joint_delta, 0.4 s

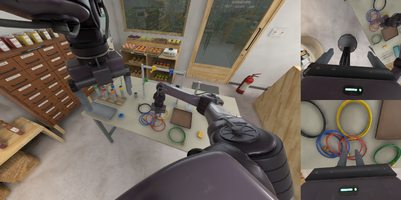R joints 47 48 -55 68 -79 -25 147, 506 -358 98, -1 0 -100, -74 -68 1, 24. L joints 165 0 -121 97 -42 70 -163, 372 -58 573, 0 0 -100, 0 -100 0, 110. Torso joints 874. Camera 124 -46 786, 59 -37 -72, -53 -85 0

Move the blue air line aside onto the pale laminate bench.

R497493497487511499490500 L500500500499500500500500
